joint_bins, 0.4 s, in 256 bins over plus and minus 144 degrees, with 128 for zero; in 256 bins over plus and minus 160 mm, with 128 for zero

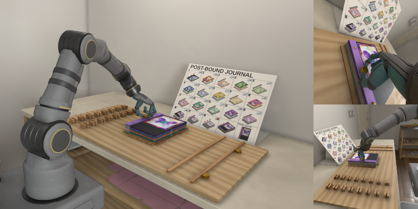R joints -10 22 11 96 -46 61 98, 523 61 889, -1 1 -100, 57 -82 -2, 7, tips 14 25 90, 19 52 91, 5 38 52. Torso joints 440. Base. Camera -265 -634 1254, 75 60 -28, 64 -77 5

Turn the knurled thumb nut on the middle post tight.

127 145 125 101 140 155 152 0 128 125 130 127 132 131 128 128 128 128 128 128 128
